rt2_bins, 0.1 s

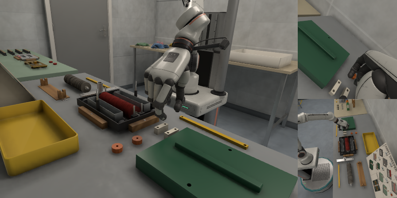R 587 336 892, -1 1 -100, 99 16 -1, 35, tips 22 27 162, 22 105 164, 9 62 106, -14 57 94, -30 55 85. Camera 1016 686 1145, -65 -67 -35, -73 68 4

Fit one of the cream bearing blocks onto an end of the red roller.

0 130 131 121 128 127 119 189 128 128 128 128 128 128 128 128 128 128 128 128 128 128 128
